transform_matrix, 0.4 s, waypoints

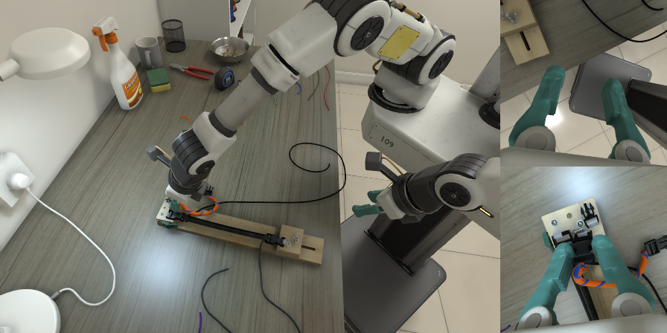R 575 -311 73, 20 -28 -94, -81 -58 0, 17. L 291 -40 147, 5 -50 -86, -100 -10 0, 36. Camera 675 82 641, -39 -51 -77, -81 59 2
right matrix: 0.544 -0.815 0.199 0.575 -0.767 -0.579 -0.276 -0.311 0.340 -0.002 -0.940 0.073; gripper: 0.017
left matrix: 0.084 -0.995 0.048 0.291 -0.860 -0.097 -0.501 -0.040 0.504 0.000 -0.864 0.147; gripper: 0.036

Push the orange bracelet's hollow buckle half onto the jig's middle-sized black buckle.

right matrix: 0.544 -0.815 0.197 0.577 -0.767 -0.579 -0.276 -0.314 0.339 -0.001 -0.941 0.065
left matrix: 0.084 -0.995 0.048 0.292 -0.860 -0.096 -0.501 -0.040 0.504 0.001 -0.864 0.147
